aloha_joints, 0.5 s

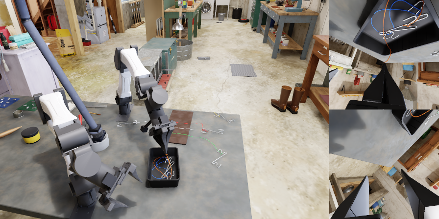R joints -51 -51 146 47 55 5, 240 -359 917, 76 -2 -65, 45 74 51, 75. L joints 60 27 83 26 91 4, 324 -161 910, 36 -60 -71, 84 55 -4, 0. Camera 381 -802 1459, -7 86 -50, 100 6 -3
[1.049, 0.471, 1.440, 0.451, 1.584, 0.070, 0.00, -0.883, -0.883, 2.541, 0.825, 0.954, 0.082, 1.00]

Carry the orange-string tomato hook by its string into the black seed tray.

[1.044, 0.509, 1.610, 0.311, 1.583, 0.078, 0.00, -0.883, -0.883, 2.541, 0.825, 0.954, 0.082, 1.00]
